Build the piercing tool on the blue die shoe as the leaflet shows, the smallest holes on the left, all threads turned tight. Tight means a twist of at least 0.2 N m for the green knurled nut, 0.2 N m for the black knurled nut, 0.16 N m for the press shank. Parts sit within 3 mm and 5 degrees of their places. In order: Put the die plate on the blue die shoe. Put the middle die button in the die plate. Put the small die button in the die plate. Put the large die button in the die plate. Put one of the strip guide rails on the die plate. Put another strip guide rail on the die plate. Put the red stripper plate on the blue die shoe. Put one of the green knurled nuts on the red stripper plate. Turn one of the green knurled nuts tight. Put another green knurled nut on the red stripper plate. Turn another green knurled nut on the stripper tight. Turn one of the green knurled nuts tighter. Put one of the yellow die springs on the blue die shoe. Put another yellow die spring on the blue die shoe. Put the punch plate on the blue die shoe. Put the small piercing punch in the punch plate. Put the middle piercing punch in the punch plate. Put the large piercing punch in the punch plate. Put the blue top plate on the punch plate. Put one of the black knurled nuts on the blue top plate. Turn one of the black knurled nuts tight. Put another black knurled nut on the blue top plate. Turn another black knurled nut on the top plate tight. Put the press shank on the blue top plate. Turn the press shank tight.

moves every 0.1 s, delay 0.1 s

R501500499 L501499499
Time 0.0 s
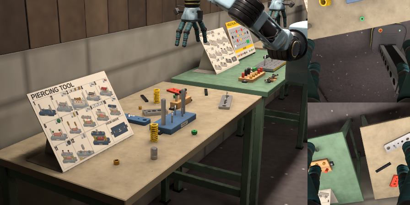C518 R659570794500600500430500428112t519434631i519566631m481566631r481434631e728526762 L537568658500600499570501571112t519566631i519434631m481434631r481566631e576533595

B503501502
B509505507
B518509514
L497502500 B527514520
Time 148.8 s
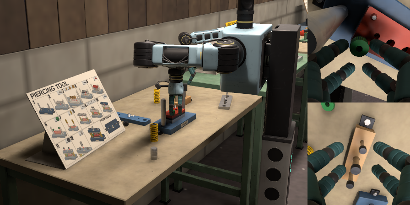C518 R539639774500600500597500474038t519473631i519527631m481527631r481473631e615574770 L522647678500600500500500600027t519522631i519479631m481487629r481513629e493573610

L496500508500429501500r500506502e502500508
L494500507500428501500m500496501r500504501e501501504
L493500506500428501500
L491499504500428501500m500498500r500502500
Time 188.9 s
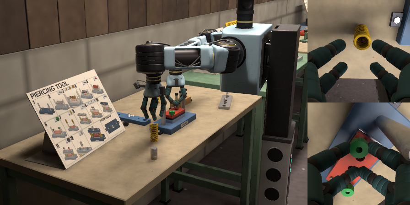C518 R523645699500600500600500505018t519483630i519518630m481505626r481494626e568582760 L498639640500600500553500585033t519525631i519475631m481475631r481525631e497566565

hold
R501501500
hold
hold
hold
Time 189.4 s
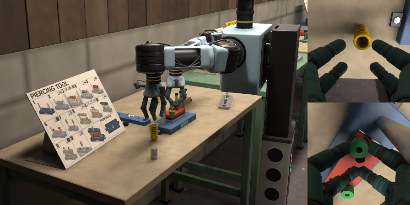C518 R523646699500600500600500505018t519483630i519518630m481505626r481494626e568583760 L498639640500600500553500585033t519525631i519475631m481475631r481525631e497566565

R501501500t500523490i500464478m500478486r500521486
R501502499t500524488i500462476m500476484r500523484
R501504499i500461476r500524484
R501504500500503500500
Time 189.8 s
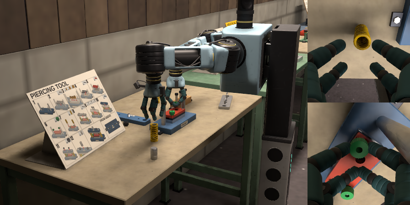C518 R523646698500600500600500505017t519484630i519517630m481505626r481495626e568583760 L498639640500600500553500585033t519525631i519475631m481475631r481525631e497566565

R498503500500520500500
R495501501500539501500
R493500502500553501500e498503498
R493500504500560500500
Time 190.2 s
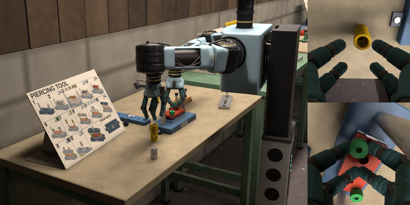C518 R522647698500600500599500487017t519484630i519517630m481505626r481495626e568584759 L498639640500600500553500585033t519525631i519475631m481475631r481525631e497566565

R493500506500562500500
R494500507500563500500
R495500508500564500500
R497501509500564500500
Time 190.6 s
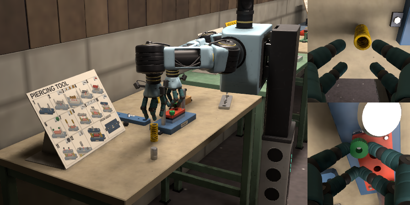C518 R519647700500600500563500422017t519484630i519517630m481505626r481495626e568586759 L498639640500600500553499585033t519525631i519475631m481475631r481525631e497567565

R498500510500564500500
R500500510501560500500t500519492i500469484m500482489r500518489
R501500507501544500500t500507498i500489496m500493497r500506497
Rt500499500i500501500m500501500r500499500
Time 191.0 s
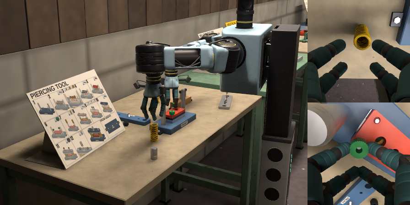C518 R519647703501600500499500400018t519484630i519518631m481505626r481495626e570588759 L498639640500600500553500585033t519525631i519475631m481475631r481525631e497567565

R501499501500510501500t500497500i500503500m500503500r500497500
R501499499500500501500t500497500
R501499496500481501500e497496499
R501499493500461500500e494493498
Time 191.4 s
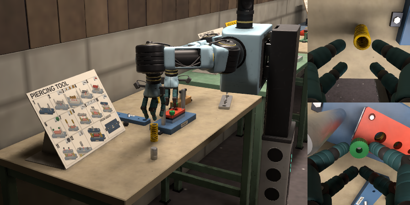C518 R519647704500600500487500401024t519480630i519521631m481508627r481492627e571589760 L498639640500600500553500585033t519525631i519475631m481475631r481525631e497567565

R502499491500447500500t500501500i500499500m500506501r500494501
R503499491500440500500t500500501i500500501m500509503r500491503
R505500492500438500500i500501500m500510503r500491503
R507500492500437500500t500499500i500501500
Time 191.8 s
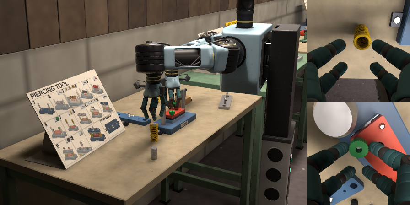C518 R519647701500600500542500409025t519480631i519521631m481514628r481486628e569587759 L498639640500600500553500585033t519525631i519475631m481475631r481525631e497566566

R508499493500436500500t500499500m500505502r500495502
R509499494500436500500
R510500496500436500500m500502501r500497501
R510500497500440500500t500504500i500495500m500497500r500503500e500492502
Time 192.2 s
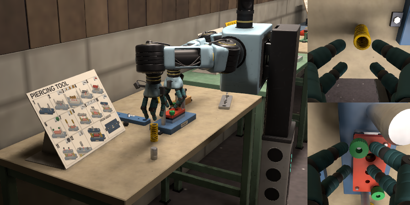C518 R521647699500600500587500450026t519479631i519521631m481520630r481481630e568585759 L499639640500600500553500585033t519525631i519475631m481475631r481525631e497566565

R508499499500457500500t500506498i500490497m500491497r500509497
R505499500500479500500t500504500i500496500m500497500r500503500
R500499500500510500500t500506498i500490496m500491497r500508497
R495499501500535500500t500514494i500478490m500482492r500517492
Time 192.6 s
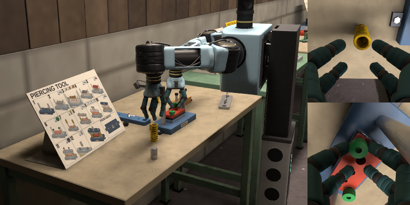C518 R523647699500600500600500501021t519481631i519519631m481515630r481485630e568583760 L498639640500600500553500585033t519525631i519475631m481475631r481525631e497566565

R493500502500552500500t500518491i500473486m500477488r500523488
R492499503500560500500t500516494i500476489m500486493r500514493
R493499505500563500500t500515495i500477490m500490496r500510496
R494499506500563500500t500513496i500478491m500492497r500509497
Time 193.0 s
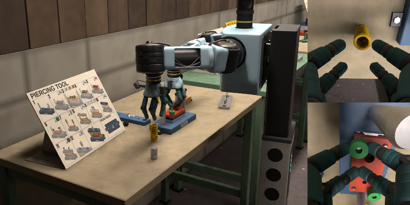C518 R521647699500600500586500449018t519483630i519517630m481505626r481494626e568585759 L498639640500600500553500585033t519525631i519475631m481475631r481525631e497566565

R495499507500563500500i500479492m500493497r500508497
R496499508500564500500t500511496i500482493m500495498r500505498e503503501
R498499509501564500500t500510497i500485495m500497499r500503499e504502502
R499500509501561500500t500507498i500489496m500498499r500501499e505502503
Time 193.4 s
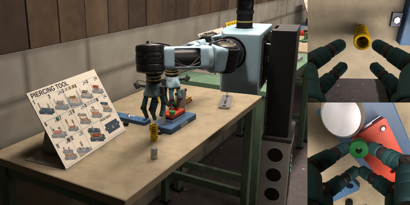C518 R519647702500600500532499405019t518483630i519518631m481506627r481494627e569587759 L498639640500600500553500585033t519525631i519475631m481475631r481525631e497566565

R500500507501544500500t500502500i500496499m500499500r500501500
R501500503500521500500t500499500i500501500m500501500r500499500
R501499498500490500500t500497500i500503500m500503500r500498500
R501500494500465500500i500503500m500503500r500497500
